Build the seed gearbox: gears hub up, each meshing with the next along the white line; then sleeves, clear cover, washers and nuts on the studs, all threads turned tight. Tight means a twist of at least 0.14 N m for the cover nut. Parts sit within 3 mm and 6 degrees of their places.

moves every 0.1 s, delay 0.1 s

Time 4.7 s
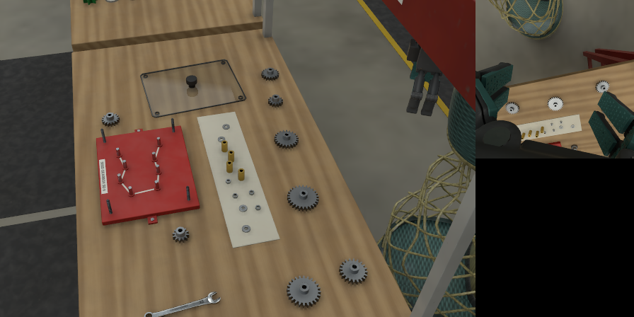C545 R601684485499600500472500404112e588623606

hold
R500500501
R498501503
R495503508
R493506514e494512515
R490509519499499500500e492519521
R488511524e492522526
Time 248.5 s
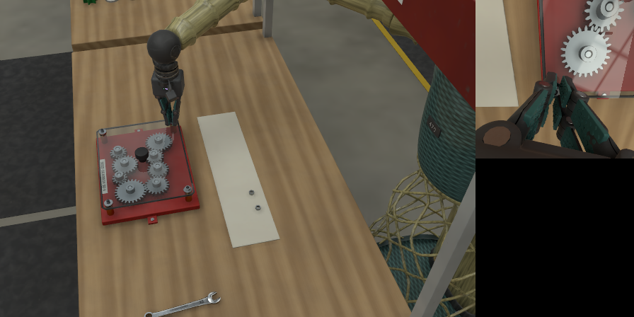C545 R454749547500600500400500508008e535680635

R501499499501549500500
R501499499501550499500
R501499499500550499500e500499500
R501499499500550499500
R501499499501549499500
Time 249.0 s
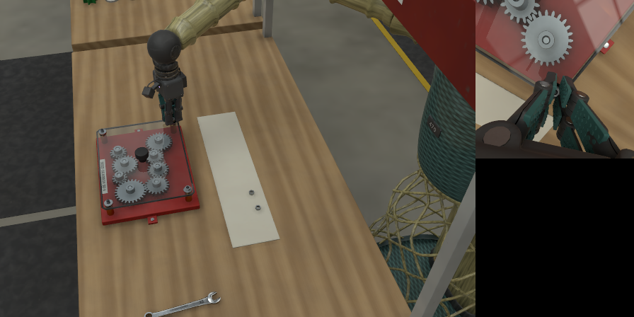C545 R454749547500600500448500585008e535678635

R501499499501549499500
R501499499501549499500e500498499
R501499499500550499500
R501499499500550499500
R501499499501549499500e499497498
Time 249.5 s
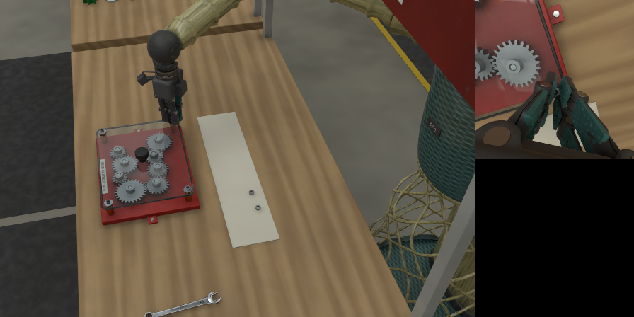C545 R454749547500600500547500588008e535677634

R501499499501549499500
R501499499501550499500
R501499499501550499500e500498499
R501499499501548499500
R501499499501542499500
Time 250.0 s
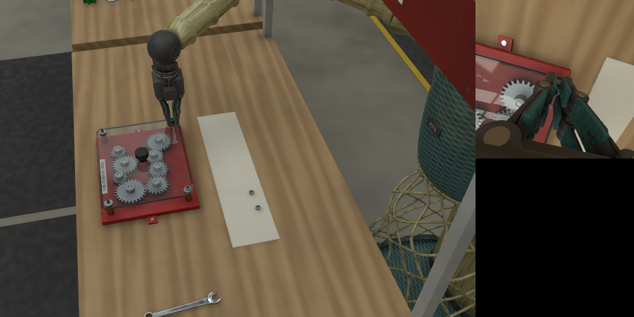C545 R454750547500600500599500513008e535675634

R501499499500535500500
R501499499500525500500
R501499499500516500512
R501499499500506500500
R501499499500497500500
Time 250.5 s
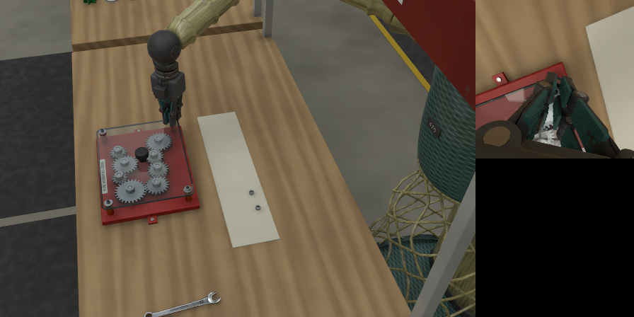C545 R454750547500600500590500456008e535673634

R500499499500488500500
R500500500500479500500e499504500
R500500500500468500500
R500500500500458500500
R500499499500453500500e500505501
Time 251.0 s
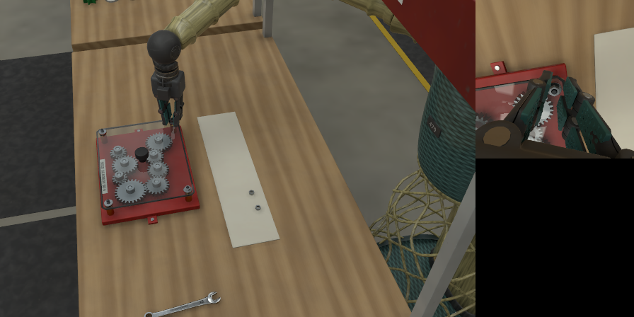C545 R454749547500600500597500477020e535674634

R501499499500452500500
R501500500499451500500
R500500500499450500500
R500499500500451501500e500504501
R500499499500451501500
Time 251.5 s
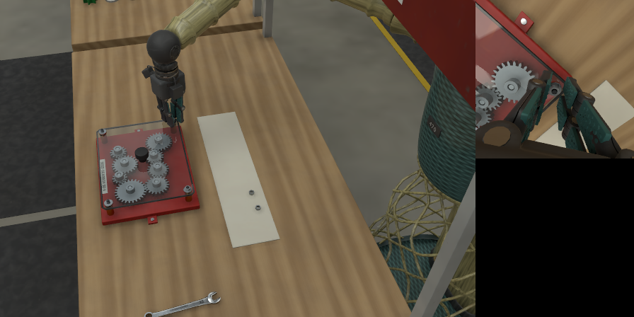C545 R454749547500600500571500570020e535676634

R501500499499451500500
R500499500499451500500
R500499500500450501500e500505501
R500500500500450501500
R501500500500451500500
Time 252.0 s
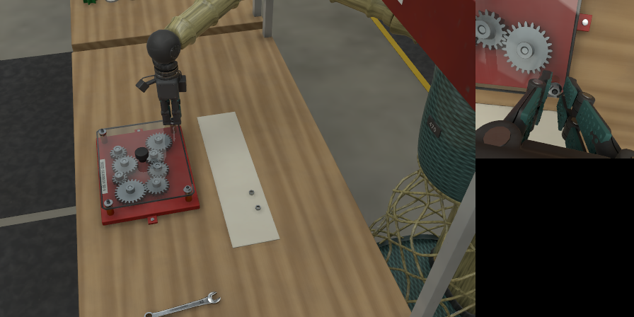C545 R454749547500600500485500599020e535678634

R501499499499451500500
R501499499499450500500e500504501
R500500500500450500500
R500500500500451500500
R500500499500451500500e500503500
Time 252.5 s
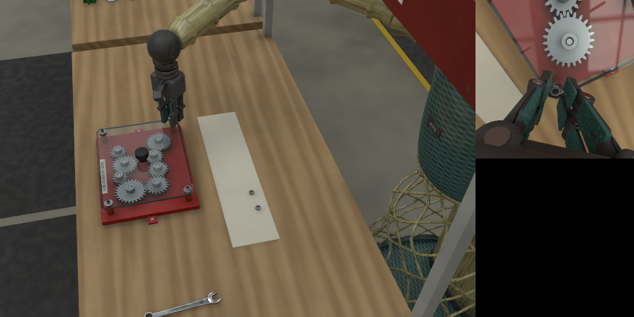C545 R454749547500600500411500546020e535679635

R500499499499450500500
R500499500499450500500
R500499500500451501500e500504501
R501500499500451501500
R501500499500450500500
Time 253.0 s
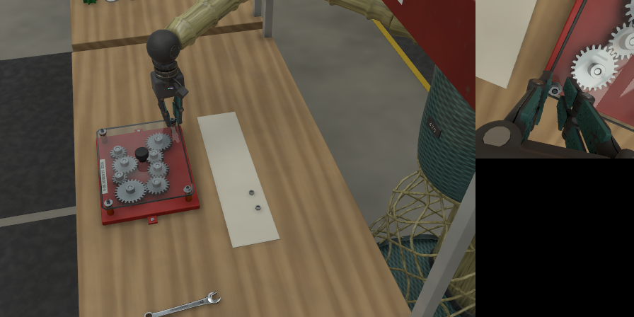C545 R454749547500600500411500455020e535681635

R500499500500451500500
R500499500500452500500
R501500500499455500500e500505501
R501500499499465500500
R500500499500476500480
